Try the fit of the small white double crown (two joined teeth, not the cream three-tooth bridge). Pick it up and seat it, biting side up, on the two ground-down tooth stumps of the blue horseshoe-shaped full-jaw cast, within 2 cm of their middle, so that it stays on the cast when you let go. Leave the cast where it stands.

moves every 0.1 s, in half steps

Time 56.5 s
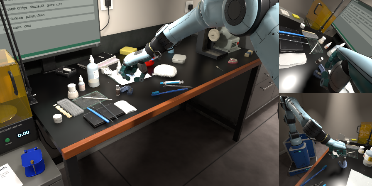C530 R491622483489598518402486516005t521540628i521572630m508552588r488548579l475546571e561527381

R550436452548502526500
R554450449545502524500
R550460450541500521500
R543470459532500516500
R533478467525500514500
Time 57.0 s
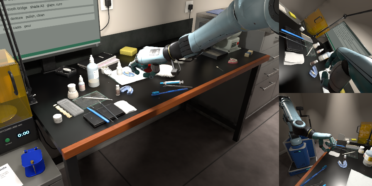C530 R500612475475586545406467510005t521540628i521572630m508552588r488548579l475546571e572520358

R521488480
hold
hold
hold
hold
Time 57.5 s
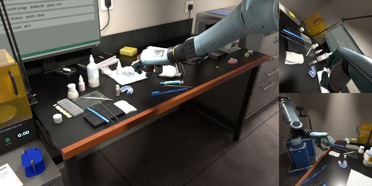C530 R503610473472582550407464509005t521540628i521572630m508552588r488548579l475546571e574520354

hold
hold
hold
hold
hold
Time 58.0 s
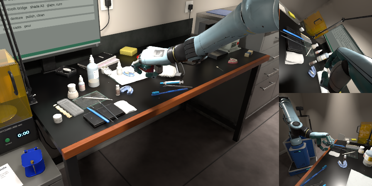C530 R503610473472582550407464509005t521540628i521572630m508552588r488548579l475546571e574520354

done
